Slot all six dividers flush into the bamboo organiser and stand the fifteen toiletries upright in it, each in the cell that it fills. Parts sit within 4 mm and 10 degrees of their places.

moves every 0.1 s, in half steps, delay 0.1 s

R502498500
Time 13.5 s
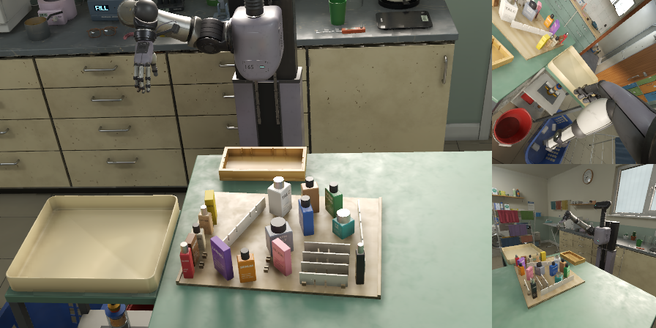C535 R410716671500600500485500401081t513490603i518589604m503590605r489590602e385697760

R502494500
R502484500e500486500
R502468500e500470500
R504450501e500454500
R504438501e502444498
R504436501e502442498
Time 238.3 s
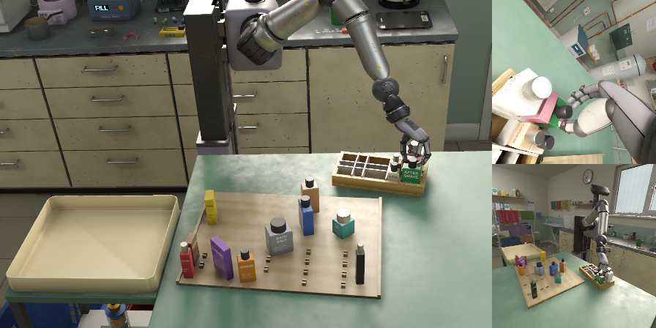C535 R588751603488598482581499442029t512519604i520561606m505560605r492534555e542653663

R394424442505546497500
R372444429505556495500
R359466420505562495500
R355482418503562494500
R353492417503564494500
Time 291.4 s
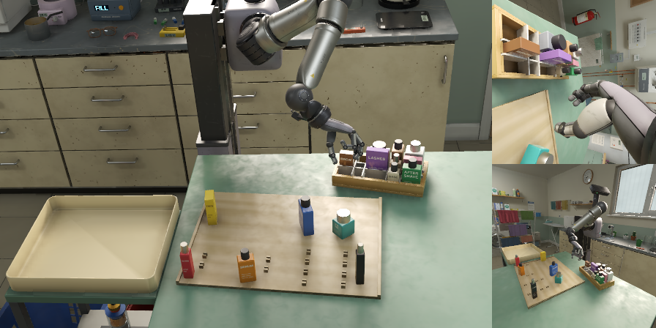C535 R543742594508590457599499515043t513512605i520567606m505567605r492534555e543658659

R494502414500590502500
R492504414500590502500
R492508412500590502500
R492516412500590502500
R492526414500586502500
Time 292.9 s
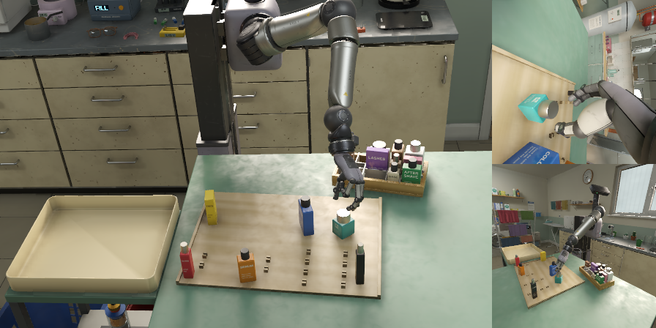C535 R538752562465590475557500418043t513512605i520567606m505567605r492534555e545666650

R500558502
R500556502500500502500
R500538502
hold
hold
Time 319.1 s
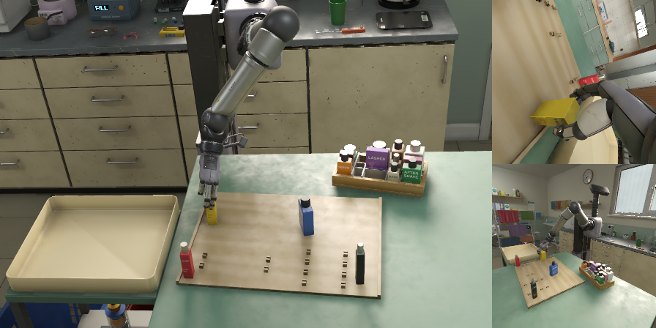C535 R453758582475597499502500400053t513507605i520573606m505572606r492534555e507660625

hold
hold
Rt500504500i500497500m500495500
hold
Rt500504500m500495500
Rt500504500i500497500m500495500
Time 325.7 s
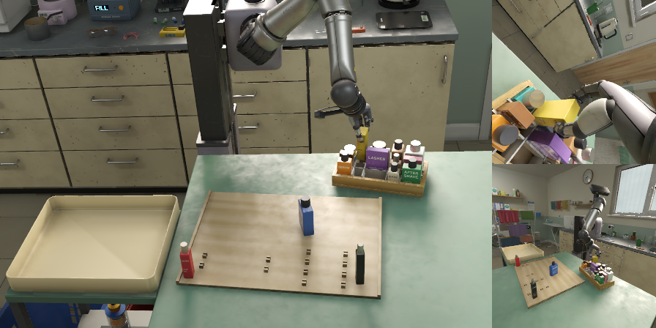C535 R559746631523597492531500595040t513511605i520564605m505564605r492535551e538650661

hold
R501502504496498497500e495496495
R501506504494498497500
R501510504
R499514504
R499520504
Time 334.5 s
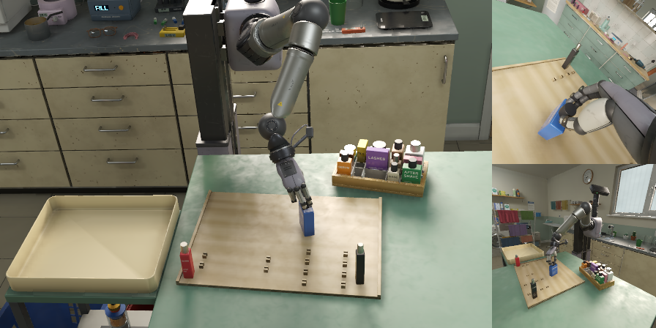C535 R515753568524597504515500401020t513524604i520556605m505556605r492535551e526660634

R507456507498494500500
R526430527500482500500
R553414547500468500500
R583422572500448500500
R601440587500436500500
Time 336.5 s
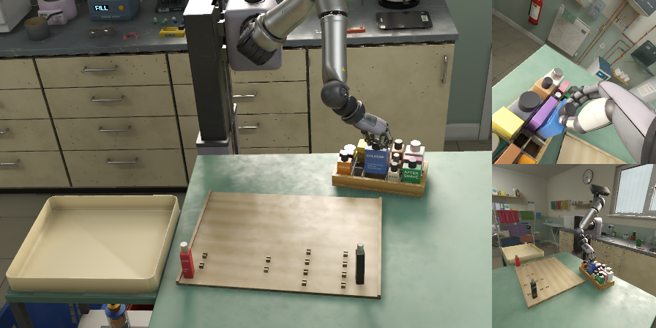C535 R565742611508597523595500469020t513524605i520556605m505556605r492535551e537650659

hold
hold
R500498502495500503500
R500500502493502507500
R499502504493502507500
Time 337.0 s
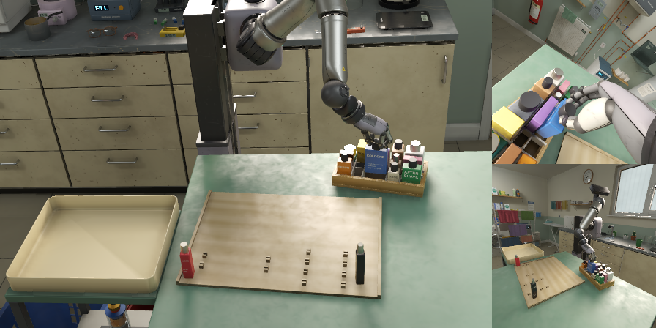C535 R565743611507597522595500469020t513524605i520556605m505556605r492535551e537650659

R499504504
R498506502
R498510502
R498514502
R500518502
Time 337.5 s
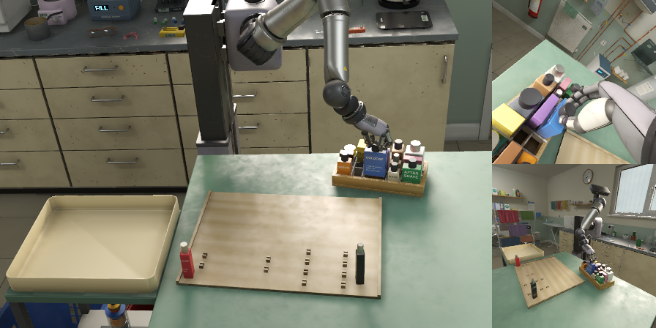C535 R565744611505598520595502468020t513524605i520556605m505556605r492535551e538651661

hold
R500506502
hold
hold
hold
R500510502
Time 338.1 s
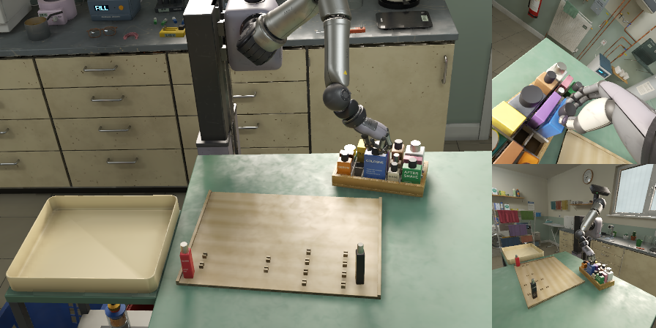C535 R565747611505598520595502468020t513524605i520556605m505556605r492535551e539652660

R498524502
R498532502
R498530500
R500520502
hold
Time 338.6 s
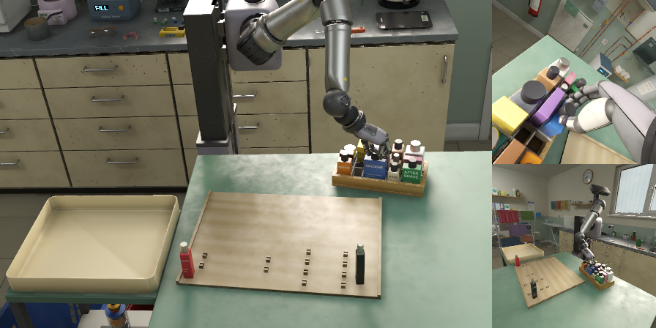C535 R565751611505598520595502468020t513524605i520556605m505556605r492535551e540654657

hold
hold
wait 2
Rt500502500i500499500m500499500
Rt499500500i499500500m500501500
Rt500499500i500502500m500502500
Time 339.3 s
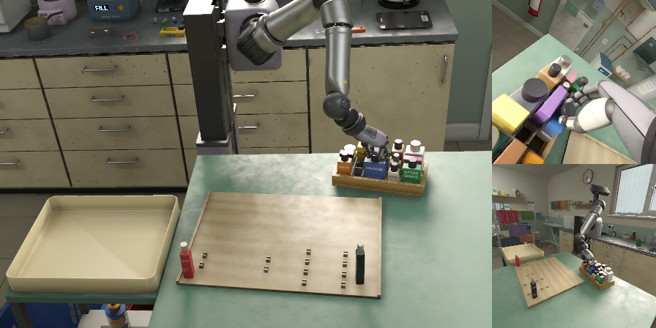C535 R565753611505598520595502468020t513524605i520557605m505556606r492535551e540655656

Rt500497500i500503500m500503500
Rt500496500i500504500m500504500
Rt500494500i500504500m500504500r500500501
Ri500501500r500499503
Rt500498500r500499503
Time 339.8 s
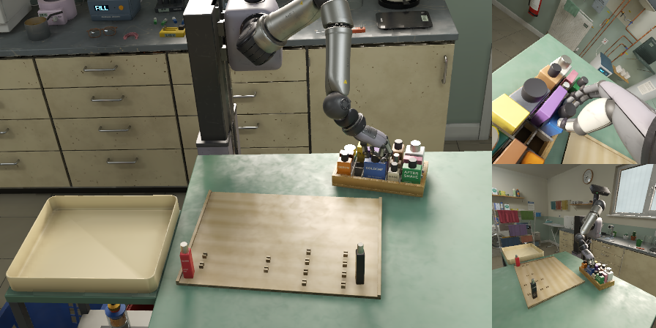C535 R565753611505598520595502468030t513518605i520561605m506561606r492535552e540655657

Rr500499503
hold
R498488502
R498470502t500500499
R483446491498504500500
R459428477498512502500
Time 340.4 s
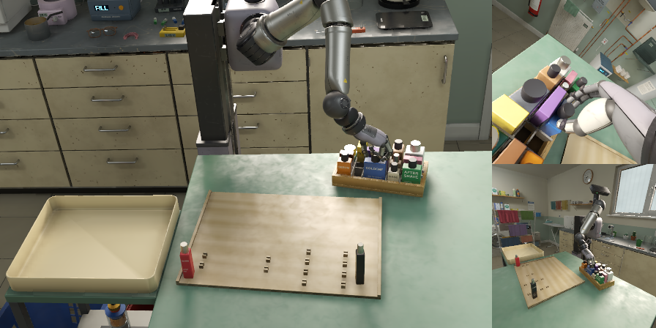C535 R565751611505598520595502468031t513517605i520561605m506561606r492534555e540654657

R428428458496522501500
R402448442496530501500
R384470428496534501500
R373488421495538503500
R367496418493540503500
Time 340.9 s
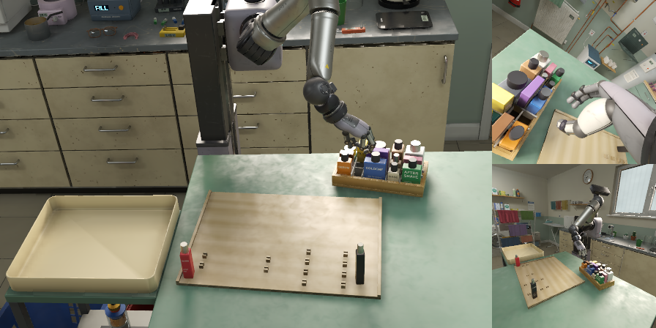C535 R550739601507598516588501453031t513517604i520561605m506561606r492534555e534648657

R367498418493540503500
R365498417493540505500
R367498418495540505500
R367498418495540505500
R367498418495542505500
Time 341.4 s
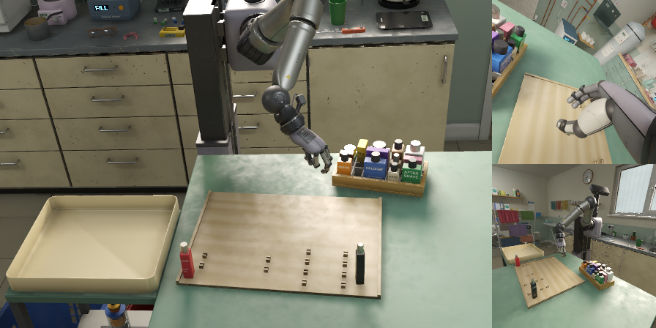C535 R522739583508599510571501430031t513517604i520561605m506561606r492534555e526650644

R367498418495542505500e449528437
R367498418495542505500
R367500418495540505500
R367500418495540507500
R367498418495540507500
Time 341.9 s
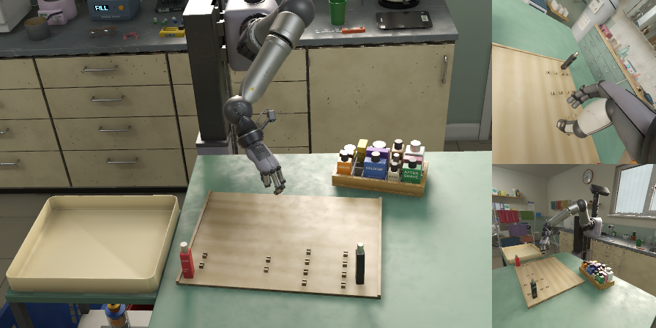C535 R493739564508600505546501411031t513517604i520561605m506561606r492534555e516656631

R369498418497540508500
R369498418497540506500
R373498419497540506500
R375500421497540508500
R379502424497538508500
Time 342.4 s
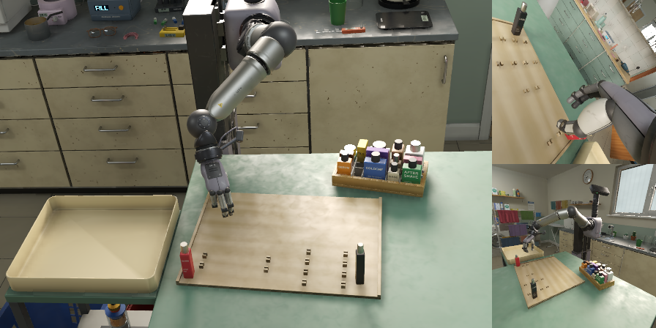C535 R465739546504600502519501402031t513517604i520561605m506561606r492534555e503669619

R394510432497534506500
R418522446497526504500
R449524465497518504500
R476516484
hold
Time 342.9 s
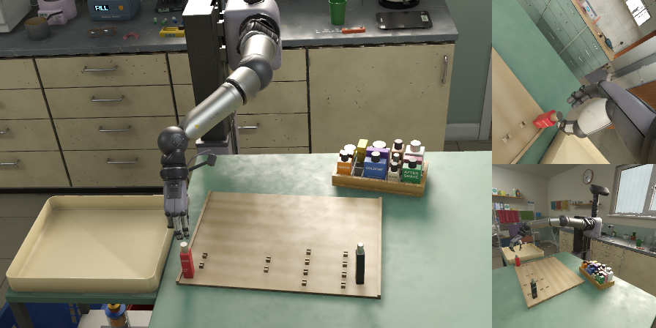C535 R443742532501600501496501400031t513517604i520561605m506561606r492534555e488686612

hold
hold
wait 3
R504498503
R506498503
hold
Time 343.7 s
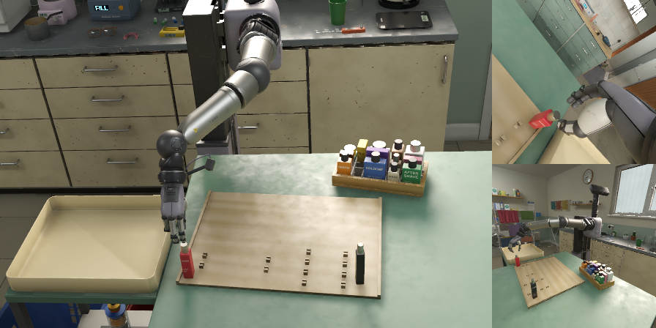C535 R442743531500600500494500400031t513517604i520561605m506561606r492534555e487687612

hold
hold
R502520502t500503500i500498500m500497500
R502542502500502500500t500507499i500496499m500496499
R500558502t500502500i500498500m500498500
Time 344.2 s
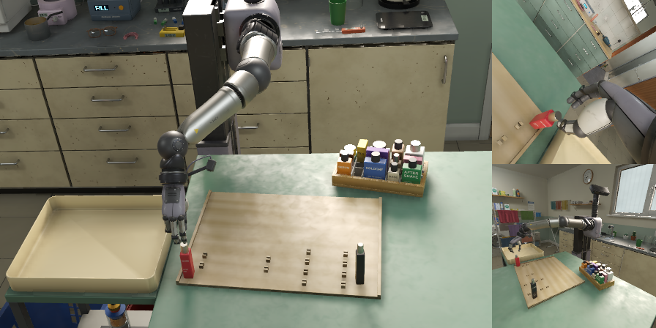C535 R443745531500600500494500400029t513519604i520560605m505560606r492534555e487687612

R502554502t500507499i499496500m500496499
R501538504t500499500i500501500m500501500
Rt500498501m500501500
hold
R502498502
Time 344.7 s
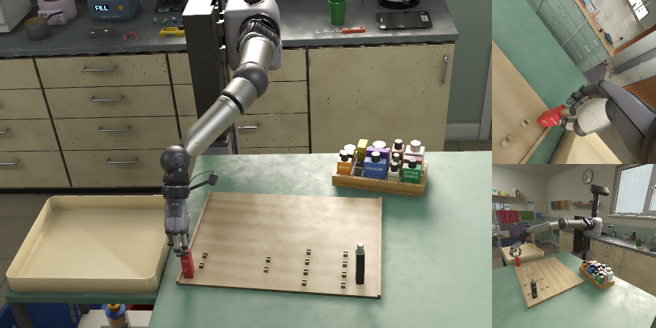C535 R442754531500600500493500400025t513521604i520558605m506559605r492534555e486690612

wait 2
Rt500506499i500496500m500495500
hold
Rt500505500i500496500m500495500
Rt500503500i500496500m500495500
Rt500503500i500496500m500495500
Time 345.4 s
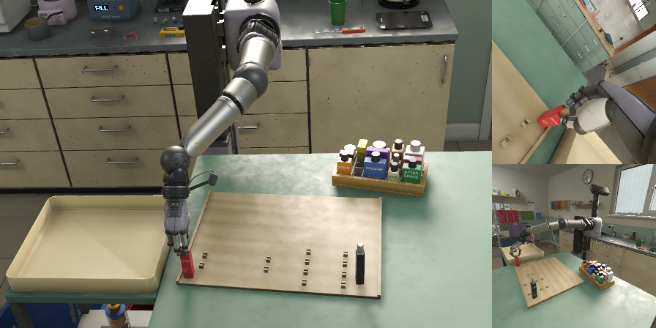C535 R442754531500600500493500400017t513525604i520555605m506554605r492534555e486691612

Rt500499500i500496500m499500500
Ri500496500
Ri500496500m500501499
Rt500501500i499500500m500499500
Rt500506499i499500499m500497499r500500499
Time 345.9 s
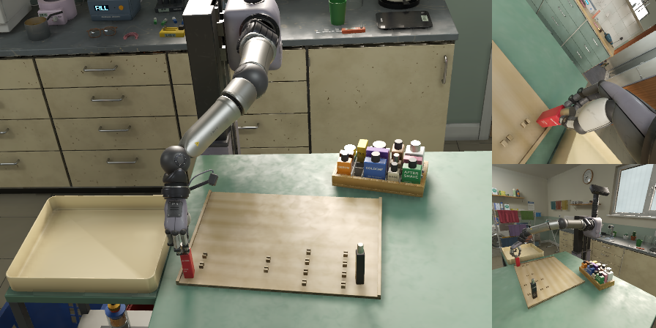C535 R442754531500600500493500400015t513524605i520550605m505553605r492534555e486691612

Rr500500498
Ri500498499
Rt500503499r500500498
hold
Ri500498500r500501498
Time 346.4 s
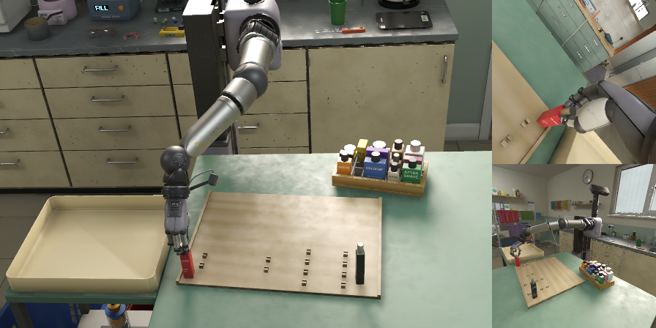C535 R442754531500600500493500400013t513526604i520550605m505552605r492534553e486691612

hold
R502486502
R502466502
R502440502e506480501
R504420503e510472504
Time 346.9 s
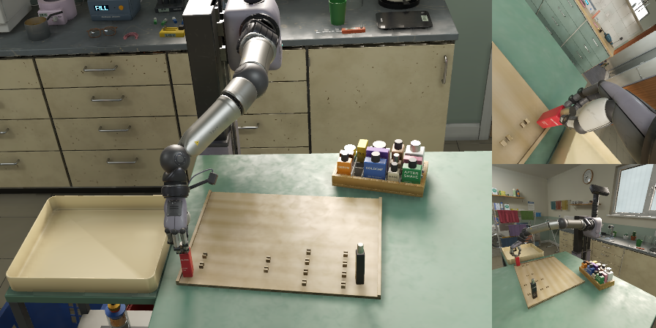C535 R442752531500600500493500400013t513526604i520550605m505552605r492535551e486690612

R503408505
R503402505500498500500
R512406512500492500500
R529416523500480500500
R552436541500464500500
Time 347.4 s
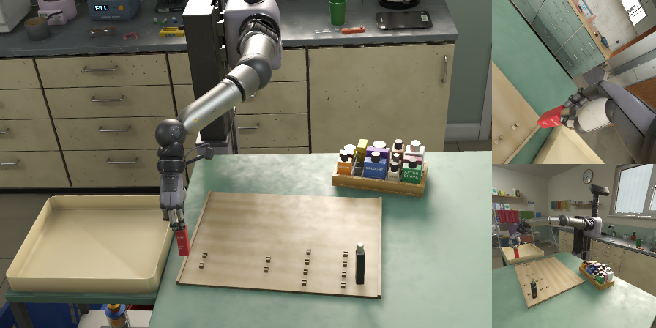C535 R443734532500600500495500400013t513526604i520550605m505552605r492535551e489684613

R576460559500446500500
R598482573500430500500
R614494585500416500500
R623500591500410500500e553440533
R626500595500406500500e551444535
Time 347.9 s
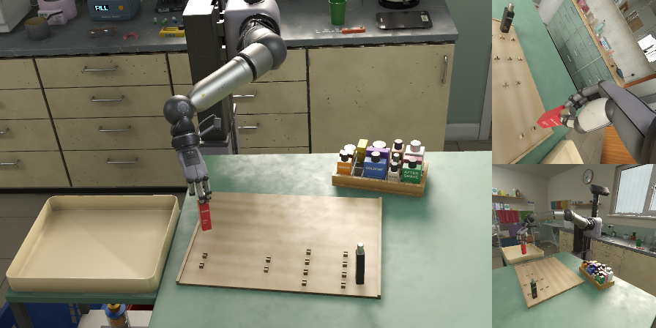C535 R458725543500600499534500406013t513526604i520550605m505552605r492535551e500672617

R626500595502406500500e549452536
R626498595502406500500
R626500595502406500500
R626498595502406500500
R626500595502406500500
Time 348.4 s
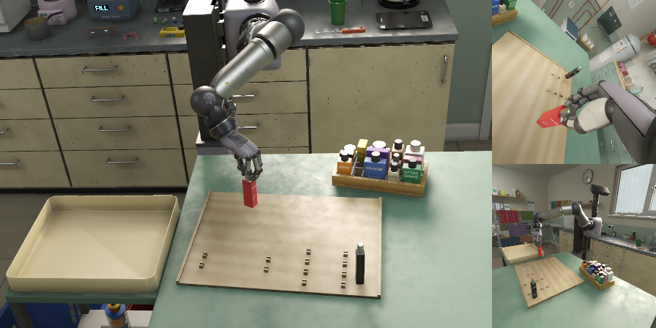C535 R485725563500600499586500448013t513526604i520550605m505552605r492535551e511661625

R626500597502406500500
R626500597502406500500e554478551
R626498595502406500500
R624498595502406500500
R624498595502406500500
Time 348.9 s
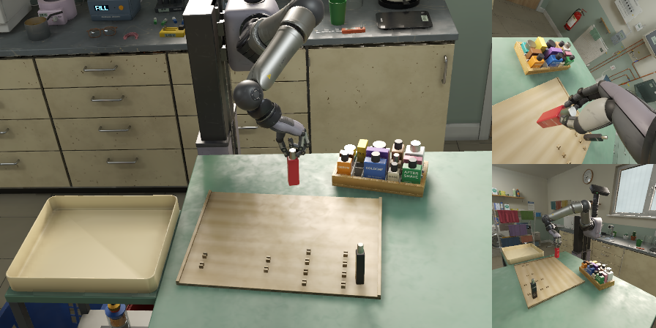C535 R512726583500600499599501515013t513526604i520550605m505552605r492535551e524656636

R624500595502406500500
R622500595502408500500
R613500587500414500500
R599498579500424498500
R584506566500436498500
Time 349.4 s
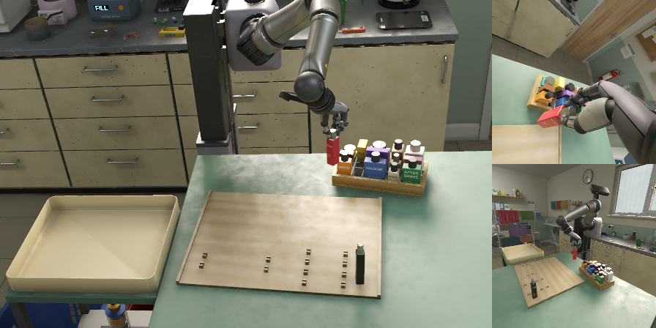C535 R538726603499600499567501574013t513526604i520550605m505552605r492535551e537655651

R574518559502444500500
R557542546502456500500
R540566531500470500500
R519576517
R507570507
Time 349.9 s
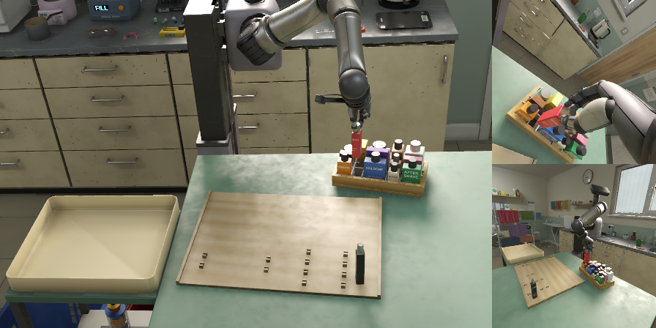C535 R553732614499600500533500594013t513526604i520550605m505552605r492535551e544659658

R499550504
R497526504500500500500
R497508504
hold
hold
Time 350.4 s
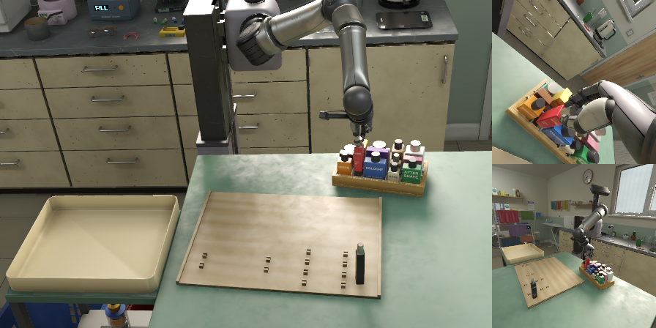C535 R554742615500600500531500595013t513526604i520550605m505552605r492535551e546664656

hold
hold
hold
R498498502
R496498501
hold
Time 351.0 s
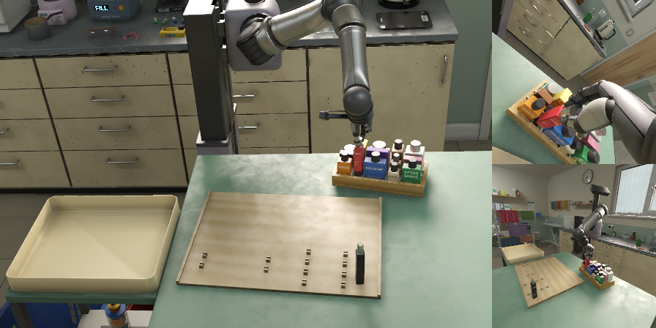C535 R554742615500600500531500595013t513526604i520550605m505552605r492535551e546664656

hold
hold
R500502502502506500500
R502506502502510500500
R502512502502510500500
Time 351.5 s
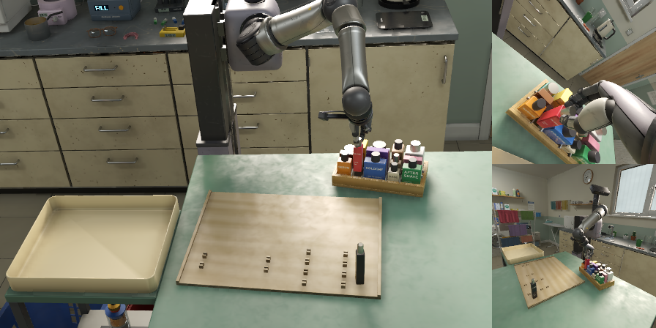C535 R554742615500600500533500594013t513526604i520550605m505552605r492535551e546664656

R502514502
R500518502
R500520502
R498516502
hold
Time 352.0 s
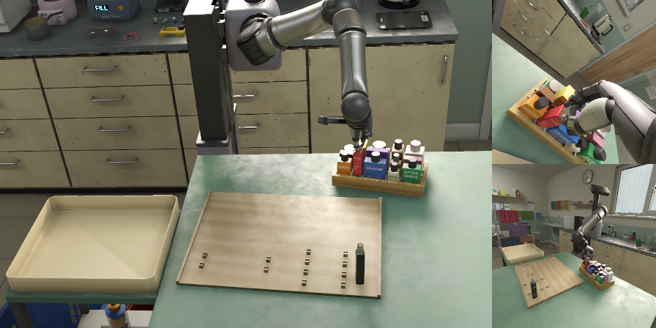C535 R554746615499600501536499593013t513526604i520550605m505552605r492535551e546665655

hold
R499498504
hold
hold
hold
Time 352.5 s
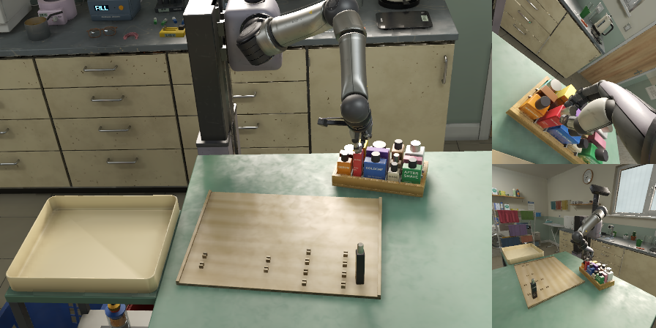C535 R554747615499600501536499593013t513526604i520550605m505552605r492535551e547666654

R500510502
R498522502
R498532502
R498532502
R500522502
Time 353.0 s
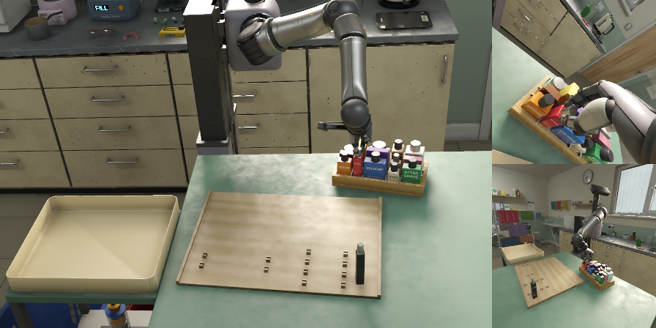C535 R554751615499600501536499593013t513526604i520550605m505552605r492535551e547668654

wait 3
Rt500502500i500499500m500499500
Rt500501500i500500501m500499500
Rt500499500i500502500m500502500
Rt500497500i500503500m500503500
Rt500496500i500504500m500504500
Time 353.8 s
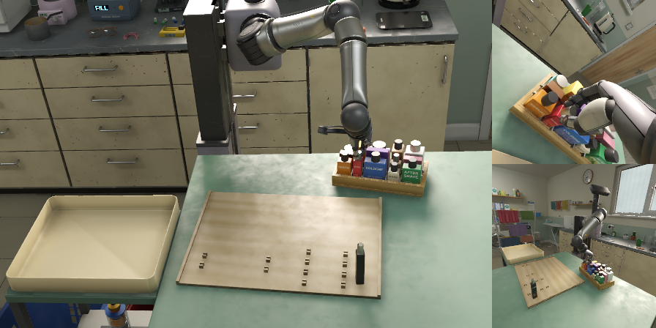C535 R554753615499600501536499593014t512525605i520551606m505552605r492535551e548669653

Rt500496500i500504500m500504500
Rt500498500i500505500m500503500r500500501
Rm500502500r500499503
hold
Rr500500503
